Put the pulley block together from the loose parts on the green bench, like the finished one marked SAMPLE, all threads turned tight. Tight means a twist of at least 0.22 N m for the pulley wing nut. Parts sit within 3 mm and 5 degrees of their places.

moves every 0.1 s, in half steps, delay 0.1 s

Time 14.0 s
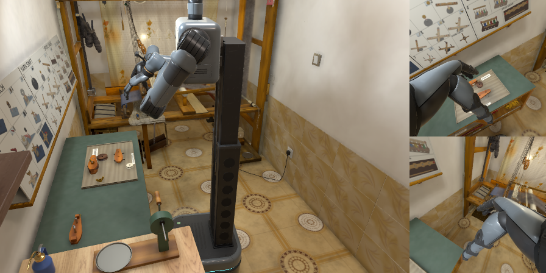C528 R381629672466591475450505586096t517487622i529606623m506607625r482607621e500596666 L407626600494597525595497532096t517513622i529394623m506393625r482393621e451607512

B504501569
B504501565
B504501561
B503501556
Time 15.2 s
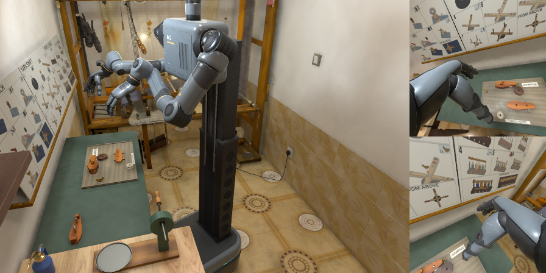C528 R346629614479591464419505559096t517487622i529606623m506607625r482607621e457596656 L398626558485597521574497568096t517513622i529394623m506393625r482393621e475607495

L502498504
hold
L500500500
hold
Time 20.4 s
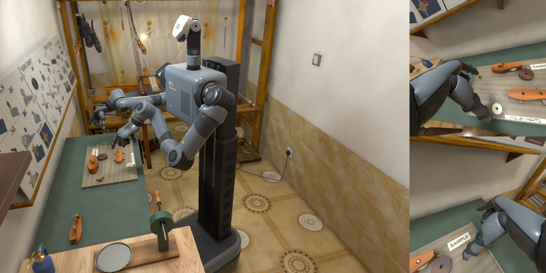C528 R345680612479591463418505558072t517487622i529605624m506547589r487546593e457646656 L399677558484597520573497569071t517513622i529395624m506456575r487460567e476658495

Rr500494475
Rm500500496r500500491
Rt500501500i500497501r500500496 Lt500499500i500503501
Rt500506502i499490502m500500499 L502506501t500494502i499512502
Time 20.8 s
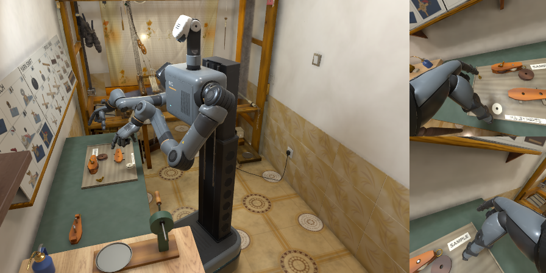C528 R345680612479591463418505558071t517487622i529605624m506544576r487540568e457646656 L399677558484597520573497569071t517513622i529395624m506456575r487460567e476658495

Rt500511502 L502512504t500488502i498516501
Rt500507501 L505522508t500486501i499513500
Rt500504500i500497500 L506530509t500489500i499510500
Ri500499500 L506542509500502500500t500491499i500505500
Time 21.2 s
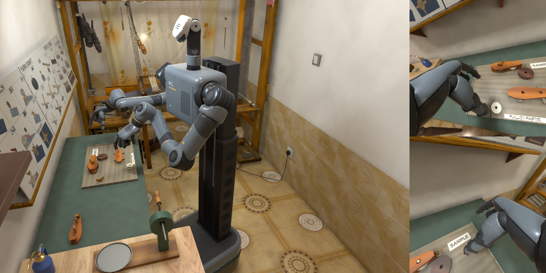C528 R345680612479591463418505558056t517496624i528595625m506544575r487540567e457646656 L400681559484597520573497569047t517498624i527413625m506456575r487460567e477659496

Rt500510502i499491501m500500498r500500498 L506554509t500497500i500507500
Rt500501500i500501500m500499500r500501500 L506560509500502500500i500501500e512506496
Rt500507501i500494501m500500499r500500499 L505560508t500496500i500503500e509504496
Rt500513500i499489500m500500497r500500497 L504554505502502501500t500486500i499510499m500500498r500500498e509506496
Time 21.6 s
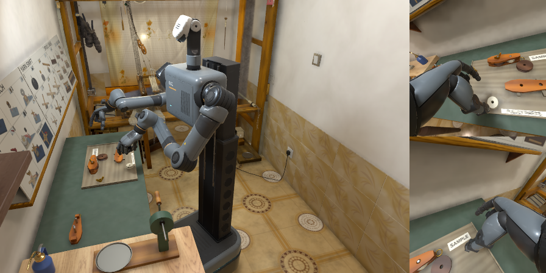C528 R345680612479591463418505558050t517501624i528591626m506543574r487541566e457646656 L401694561485597520574497568041t517494624i527417625m506456575r487460567e480660495

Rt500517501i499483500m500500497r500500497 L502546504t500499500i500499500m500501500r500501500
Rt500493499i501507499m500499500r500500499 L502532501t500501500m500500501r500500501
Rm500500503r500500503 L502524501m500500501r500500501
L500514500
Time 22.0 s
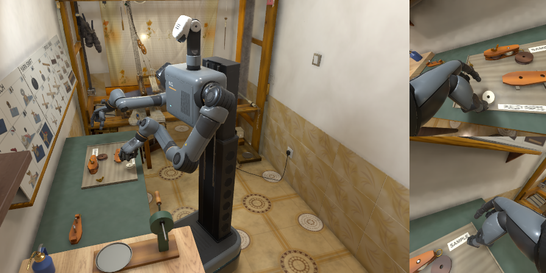C528 R345680612479591463418505558040t517508625i527585626m506543572r487540564e457647656 L401701561485597521574497567037t517491624i527418625m506457575r487460567e481661495

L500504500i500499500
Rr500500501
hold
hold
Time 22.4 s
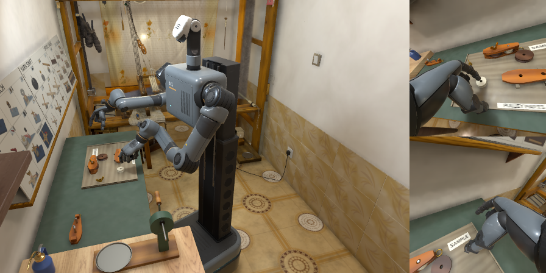C528 R345680612479591463418505558054t517498624i528593625m506544575r487540566e457647656 L401702562485596521574497567038t517491624i527416625m506456575r487460567e481661496

hold
L496498495
L490494489
L481492481
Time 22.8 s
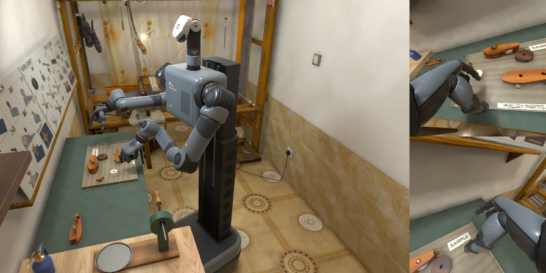C528 R345680612479591463418505558054t517498624i528593625m506544575r487540567e457647656 L400702561485596521574497567038t517491624i527416625m506456575r487460567e481661495

L475492475
L471496470
L472500473e490490486
L483506482
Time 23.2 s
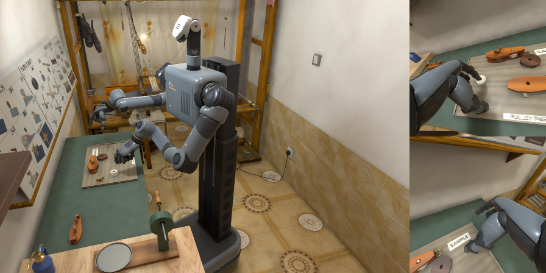C528 R345680612479591463418505558054t517498624i528593625m506544575r487540567e457647656 L395701555485596521574497567038t517491624i527416625m506456575r487460567e480659493

L495510492
R500500500 L501510498
hold
hold
